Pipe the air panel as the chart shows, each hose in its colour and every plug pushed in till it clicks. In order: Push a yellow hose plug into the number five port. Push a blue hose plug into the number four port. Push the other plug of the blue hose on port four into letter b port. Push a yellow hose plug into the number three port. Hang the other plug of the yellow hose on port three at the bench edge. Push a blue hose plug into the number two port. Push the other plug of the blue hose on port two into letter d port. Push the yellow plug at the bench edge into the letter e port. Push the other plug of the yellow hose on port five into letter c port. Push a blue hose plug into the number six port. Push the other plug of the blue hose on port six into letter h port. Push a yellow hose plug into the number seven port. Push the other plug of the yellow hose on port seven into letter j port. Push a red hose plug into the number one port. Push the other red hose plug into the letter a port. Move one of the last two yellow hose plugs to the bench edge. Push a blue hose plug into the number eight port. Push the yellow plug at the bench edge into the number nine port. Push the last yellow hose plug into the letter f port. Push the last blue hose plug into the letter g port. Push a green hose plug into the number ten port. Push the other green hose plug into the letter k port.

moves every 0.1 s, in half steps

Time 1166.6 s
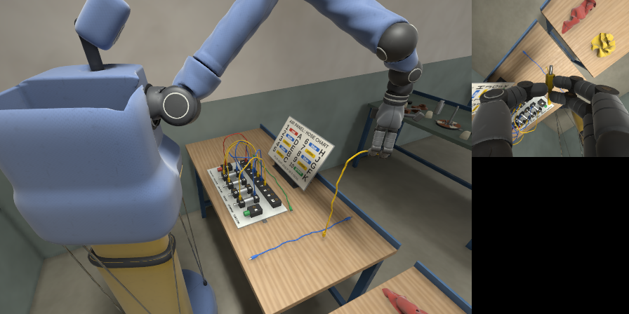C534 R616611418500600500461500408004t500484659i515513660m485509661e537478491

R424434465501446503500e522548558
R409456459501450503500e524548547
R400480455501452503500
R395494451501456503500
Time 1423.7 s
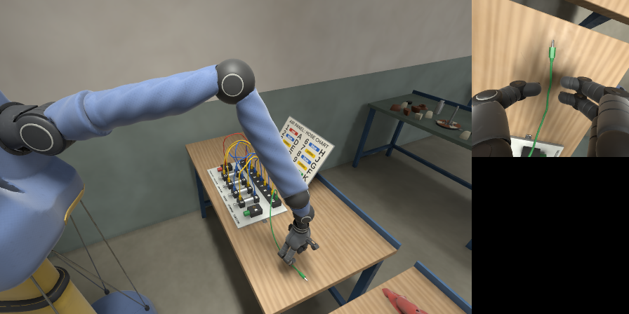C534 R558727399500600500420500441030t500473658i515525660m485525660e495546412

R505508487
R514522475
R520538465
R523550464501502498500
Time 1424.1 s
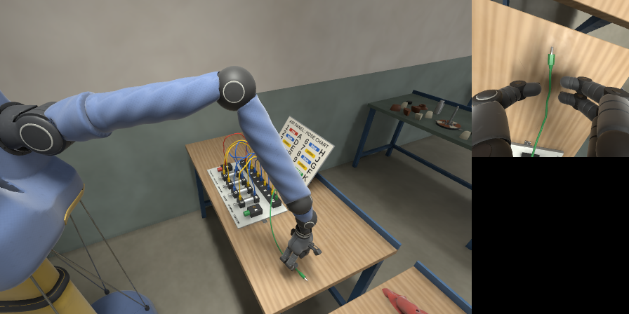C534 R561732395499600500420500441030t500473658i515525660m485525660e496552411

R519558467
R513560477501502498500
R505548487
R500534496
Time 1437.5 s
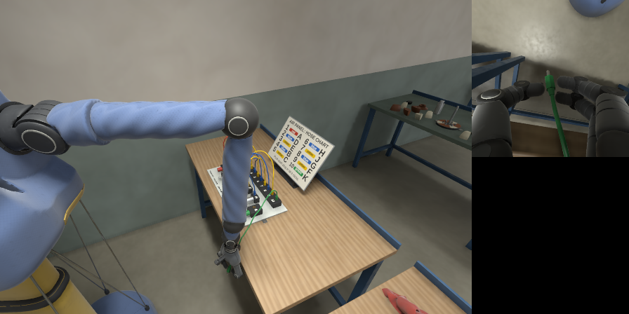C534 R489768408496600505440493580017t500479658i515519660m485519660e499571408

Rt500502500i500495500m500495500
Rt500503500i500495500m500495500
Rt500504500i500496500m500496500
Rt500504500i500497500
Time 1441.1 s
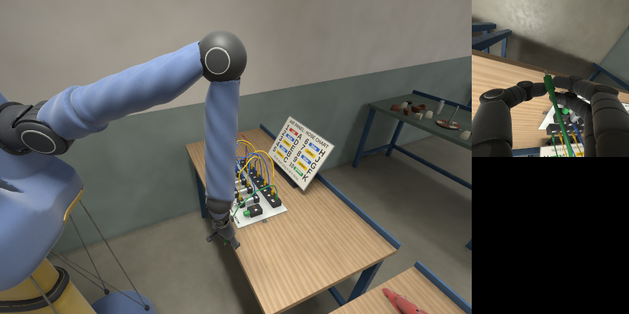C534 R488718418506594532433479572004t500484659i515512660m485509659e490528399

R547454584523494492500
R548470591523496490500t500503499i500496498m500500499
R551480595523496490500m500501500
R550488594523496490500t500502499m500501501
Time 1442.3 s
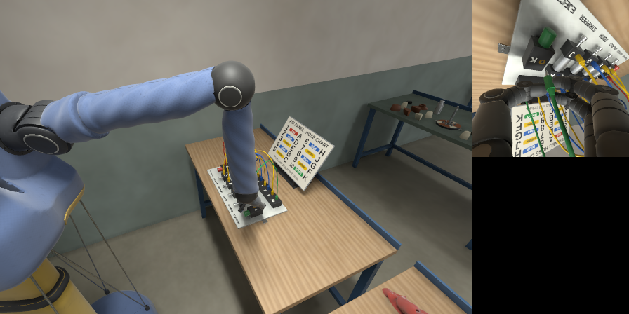C534 R518717473516574565424468556005t500484659i515513660m485510659e494544398

R511532526t500503499m500499500
R503522508i500495498m500498499
hold
R497500497
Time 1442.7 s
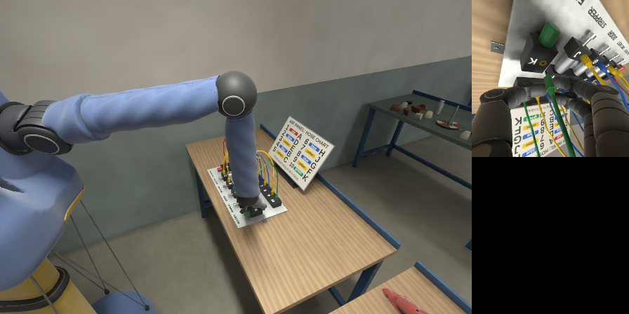C534 R521722477517572567423468555004t500484659i515512660m485508659e496550400

Ri500496498
Rt500502499m500501501
hold
hold
Rt500501499i500497498m500501500
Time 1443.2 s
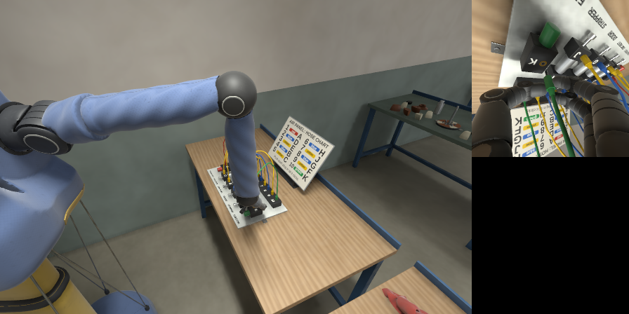C534 R520722477518573567423468555004t500484659i515513660m485509659e496551400

hold
Ri500497499
Rt500502499i500496499
Rt500504498i500495498m500499499
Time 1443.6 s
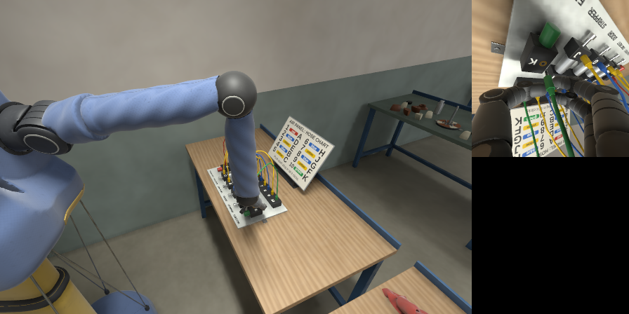C534 R520722477518573567423468555005t500483659i515513661m485509659e496551400

hold
Rm500499500
R497504501494500498500t500503499
R497514503485500494500i500496498
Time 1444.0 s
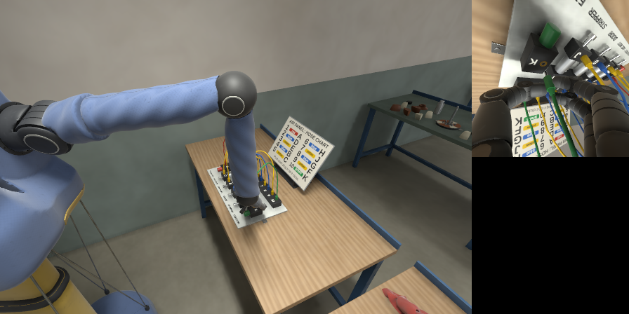C534 R520722477518573566423469556004t500484659i515512661m485509659e496551400

R497514503485500494500t500502499
R497506501491500496500m500501500
Rt500501499i500497498
hold
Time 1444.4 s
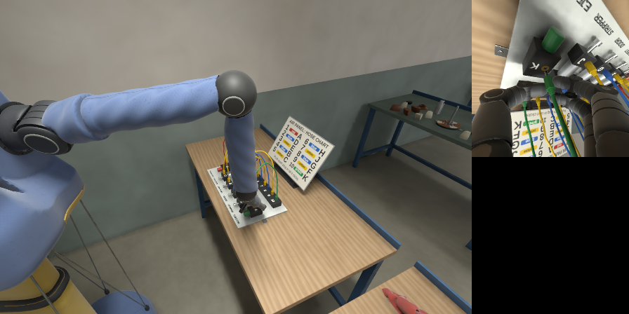C534 R520725478520577560422475558005t500484659i515512661m485509659e496550401

Rt500501500m500501501
Rt500503499i500496498m500499500
Rt500504499i500495498
hold
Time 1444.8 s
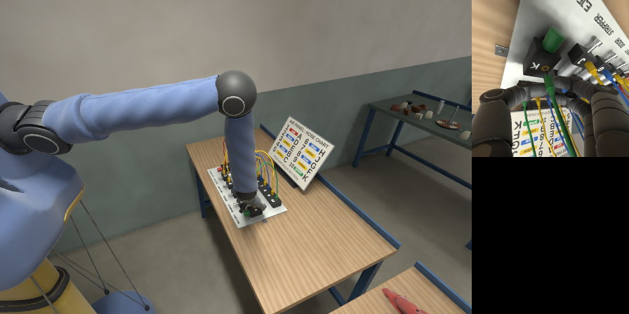C534 R520725478520577560422475558004t500484659i515512661m485509659e496550401

Rt500503499
Rt500502499i500496498
Rt500501499m500501500
hold
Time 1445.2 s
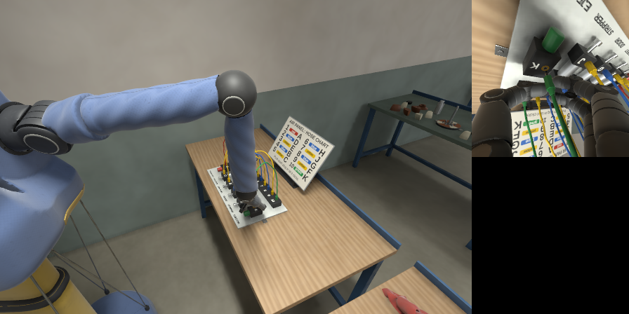C534 R520725478520577560422475558004t500484659i515513661m485509659e496550401

Ri500497498
hold
hold
Ri500496498
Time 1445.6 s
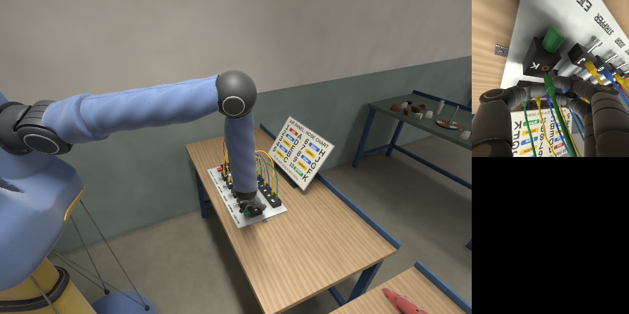C534 R520725478520577560422475558005t500484659i515513661m485509659e496550401

Rt500502499
Rt500503499m500499500
hold
hold
Rt500502499
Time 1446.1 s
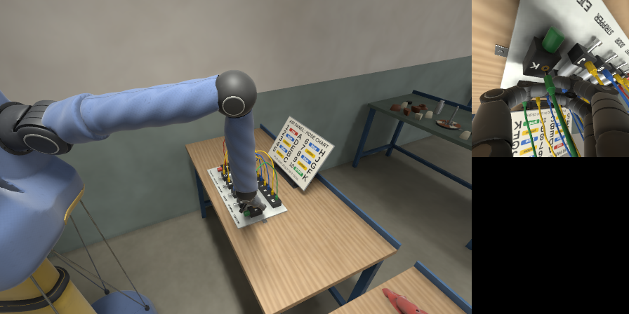C534 R520725478520577560422475558004t500484659i515513661m485509659e496550401

Rm500501500
Rt500501499
Ri500497498
hold
Rt500502499i500496498
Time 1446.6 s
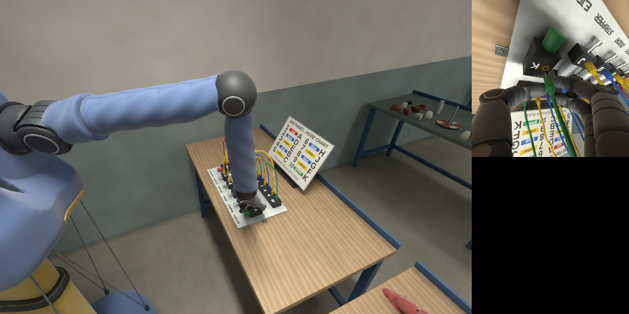C534 R520725478520577560422475558005t500484659i515513660m485509659e496550401

Rt500503499i500495498m500499500
Rt500504498m500498499
hold
Rt500503499m500499500
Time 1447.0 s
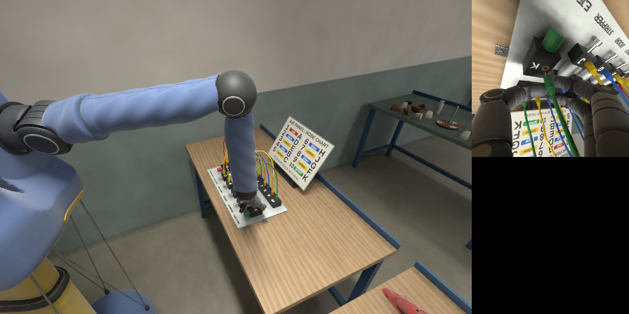C534 R520725478520577560422475558004t500484658i515512661m485508659e496550401

hold
Rt500502500i500496498m500501501
Rt500501499
Rt500501499m500502500
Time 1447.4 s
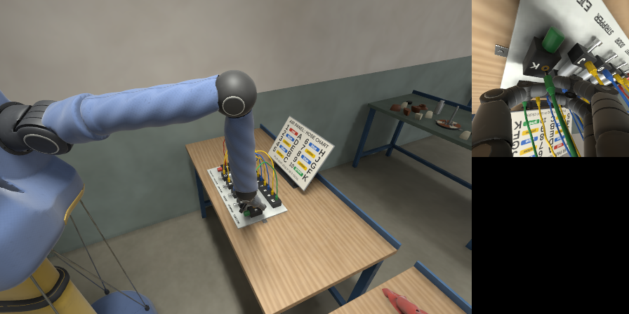C534 R520725478520577560422475558004t500484659i515512661m485508659e496550401

Ri500497498
Ri500497499
Rt500502499i500496498
Rt500504499i500495498m500498500
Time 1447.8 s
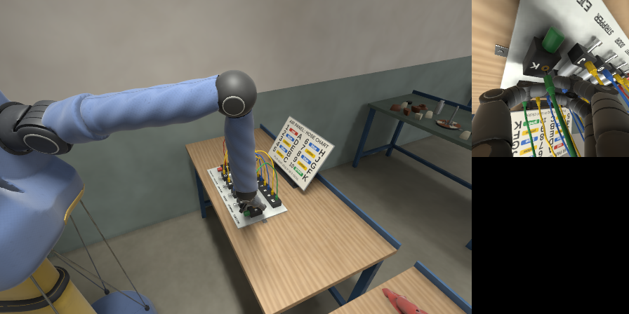C534 R520725478520577560422475558005t500483659i515512661m485510659e496550401

R499498502496500505500t500504498i500495497
R502502505489500511500
R505504508484500513500t500503499
R505504508483500515500t500502499i500496498m500501500
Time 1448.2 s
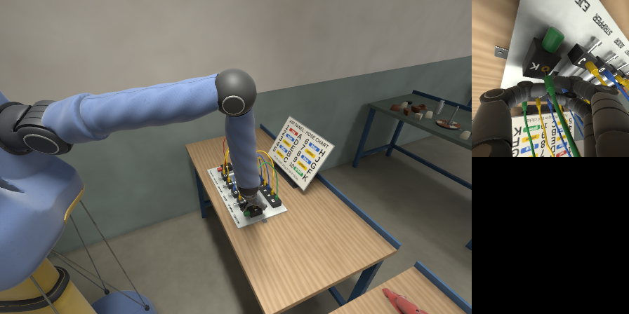C534 R521726479515582555424474559003t500484659i515512660m485508659e496549401

R504500506488500510500t500501499
Ri500497498
Rt500501500
R497496497
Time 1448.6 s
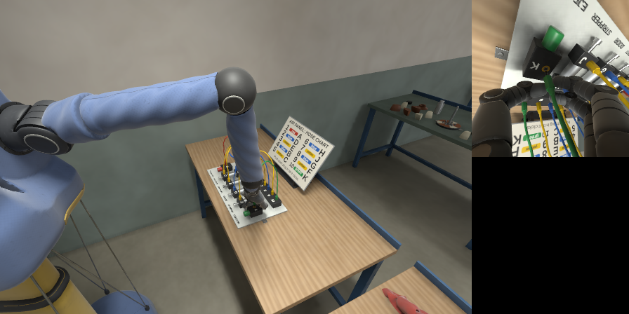C534 R522727480511585551425474561005t500484659i515512660m485509659e496548401

Rt500503499i500496498
hold
hold
hold
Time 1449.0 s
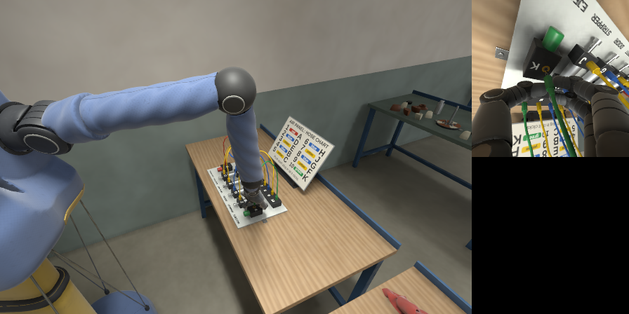C534 R522727479511585551425474561004t500484659i515512660m485509659e496548401

Rt500502499
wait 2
R496502499497500501500
R494506498496500500500
R496506500
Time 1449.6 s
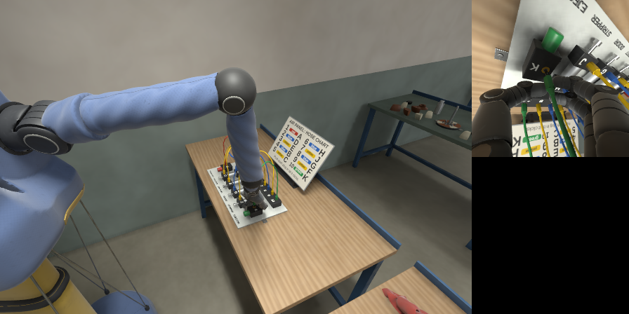C534 R521728479511586550425474561004t500484659i515512660m485509659e496549401

R497504501
R499502502
R500502500
R498502499
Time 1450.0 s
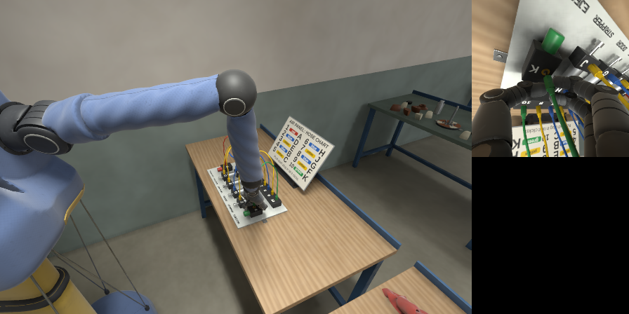C534 R522729480511586549425475561004t500484659i515512660m485509659e496550402

R498502499
R499500497
R499500497
hold
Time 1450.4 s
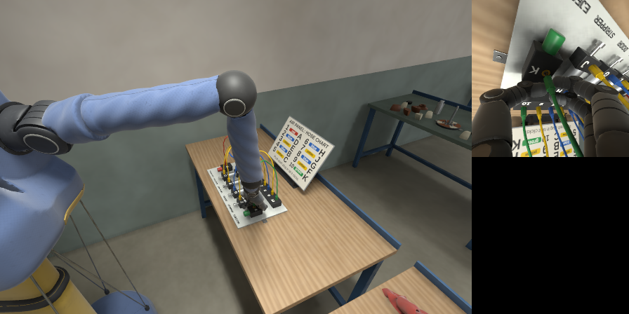C534 R521730480511586549425475561004t500484659i515512660m485509659e496551402

Rt500502499
hold
hold
Rm500499500
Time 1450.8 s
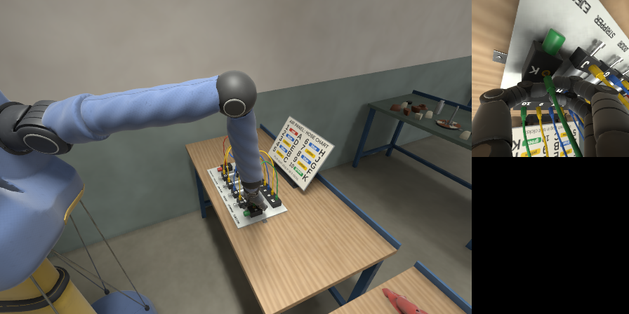C534 R521730480511586549425475561004t500484658i515512660m485509659e496551402

hold
hold
Rt500505498i500493497m500498499
R499498497t500509496i500491495m500495497
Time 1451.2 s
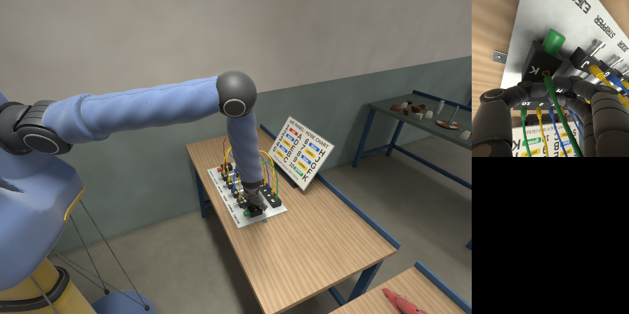C534 R521730480511586549425475561003t500485658i515512660m485507659e496551402

Rt500510495i500489495m500494497
Rt500510494
R499500497t500510494
R499502497500500500500i500488495m500498499
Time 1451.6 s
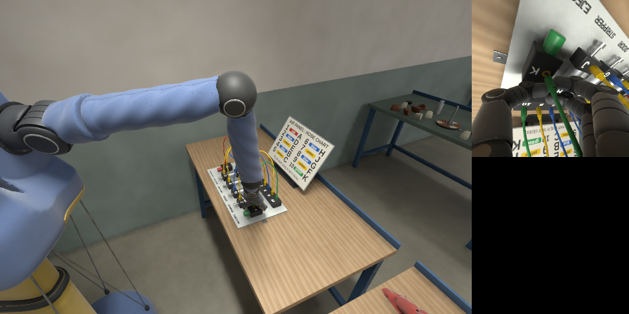C534 R522730480511586549425475561000t500487657i515513660m485502656e496551402

R499506497
R498508499
R499510497
R499508497
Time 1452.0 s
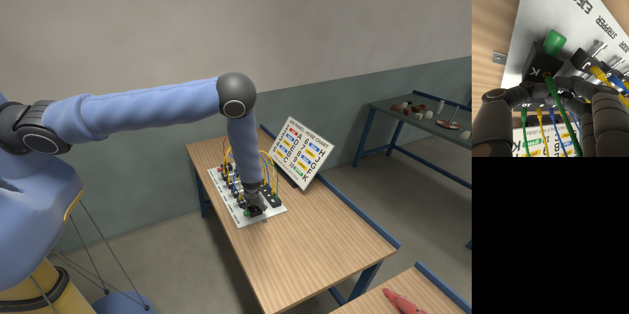C534 R522731480511587549425475561000t500488657i515514660m485502656e496552403

hold
hold
hold
hold
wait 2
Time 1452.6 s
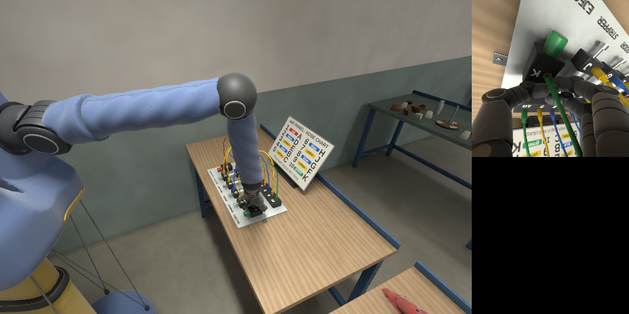C534 R522731480511587549425475561000t500488656i515514661m485502656e496552403

Rt500507497i500488495m500501501
R496498499t500501499i500495497m500507502
Rt500494502i500502499m500514504
R496498499t500492502i500504499m500515503
R496490499504500501500t500493502i500505499
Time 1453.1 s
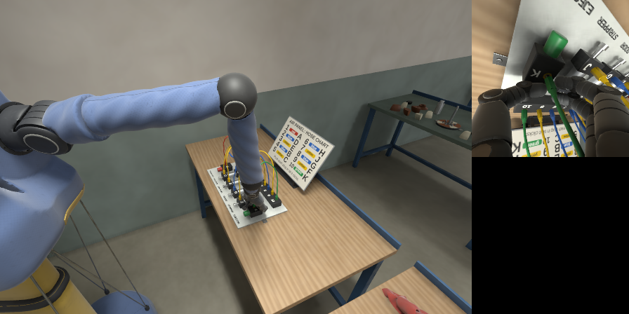C534 R522732480511586549425475561012t500482658i515517660m485515660e496552403

R495478496507498505500
R496472494509498505500t500499500i500501500
R497472497509498505500
R497482497
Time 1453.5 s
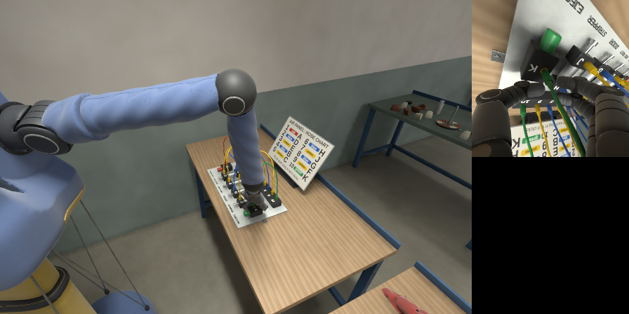C534 R521727479507584554426469559017t500480659i515519660m485518660e496549401

hold
hold
hold
Rt500505500i500496500m500496500
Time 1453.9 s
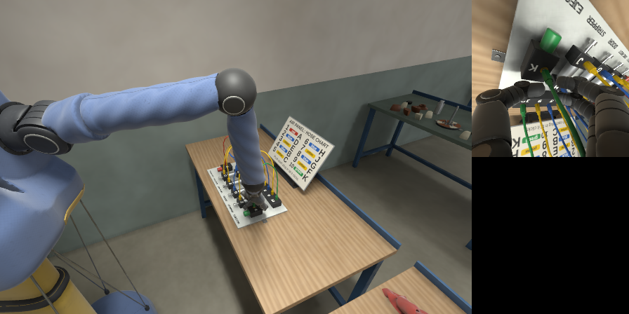C534 R521727479507584554426468559016t500480659i515518660m485518660e496549401

Rt500506500i500495500m500495500
Ri500495500
Rt500504500i500495500m500495500
Rt500500501i500495500m500495500
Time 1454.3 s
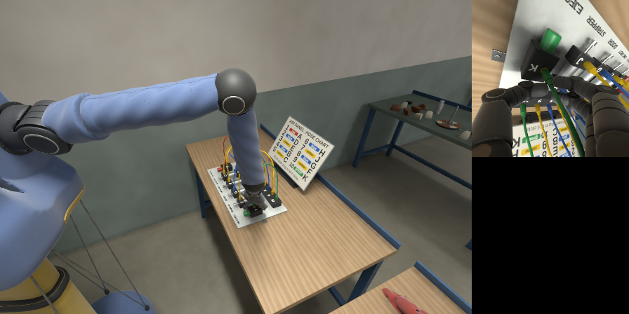C534 R521727479507584554426468559005t500486659i515513660m485512660e496549401

Rt500498500i500495500m500495500
Ri500501500m500495500
Rm500495500
Ri500502500m500495500
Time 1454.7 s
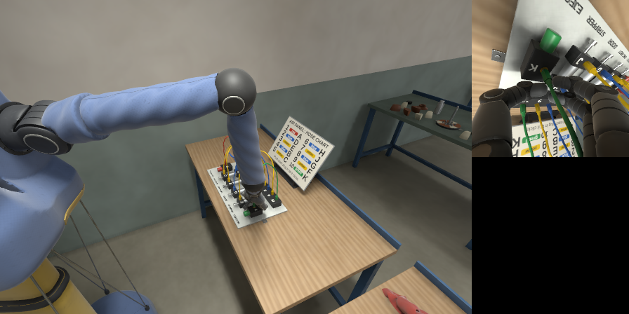C534 R521727479507584554426468559004t500484659i515513660m485506660e496549401

Rt500501500i500499500m500498500
Rt500509495i500492496m500495496
Rt500517490i500486492m500490492
Rt500518489i500484491m500488492
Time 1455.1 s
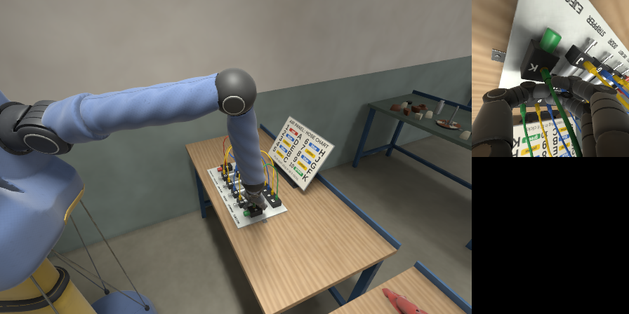C534 R521727479507584554426468559000t500490655i515510659m485501656e496549401

Rt500513492i500486492m500491495
Rt500509495i500488494m500494498
Rt500508496i500489495m500495498
Rt500510495i500487494m500493497
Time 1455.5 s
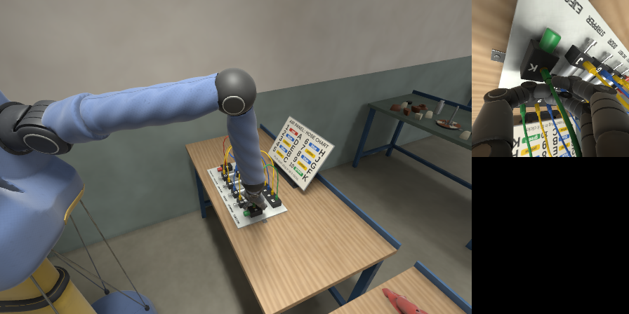C534 R521727479507584554426468559000t500491656i515510660m485500657e496549401

R501502496t500508496i500489495m500495498
R505508493t500509495i500488494m500494497
R505514493t500511494i500486493m500493496
R501522496t500513492i500484491m500491494
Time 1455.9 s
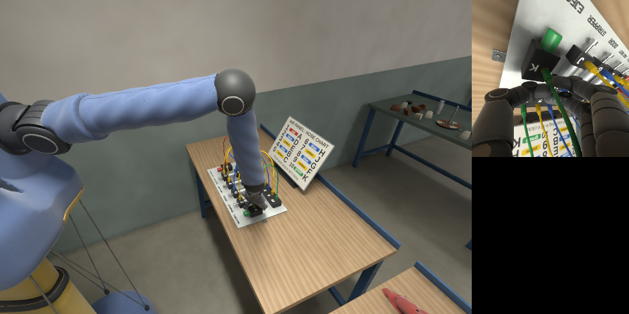C534 R522727479506584554426468559000t500491656i515512660m485500658e496550402

R501528498t500514491i500482491m500489493
R503530499501500498500t500515490i500480490m500488492
R501528496t500515490i500479490m500487492
hold
hold
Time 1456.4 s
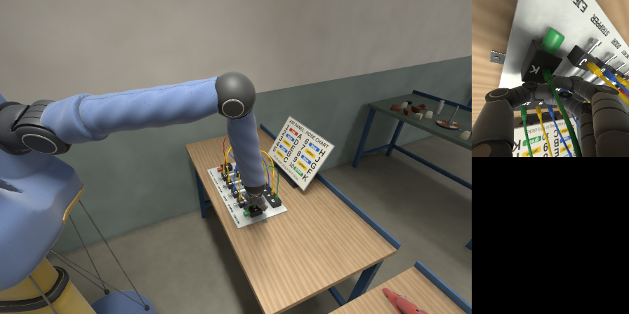C534 R522729480506584554426467559000t500493654i515513659m485500657e496552402

hold
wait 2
R497508497
R496498499
R496494499
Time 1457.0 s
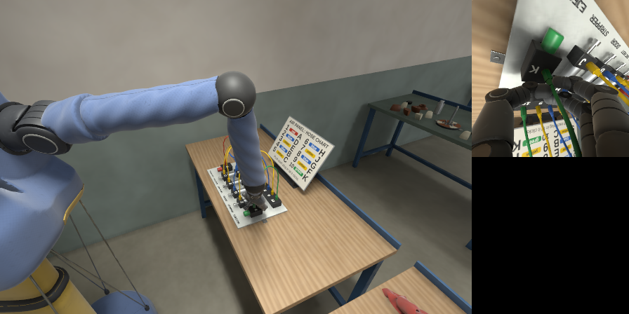C534 R522729480506584554426468559000t500492655i515512659m485500657e496552402

R498492499
R499492497t500516489
R499494497
R499502497i500479489
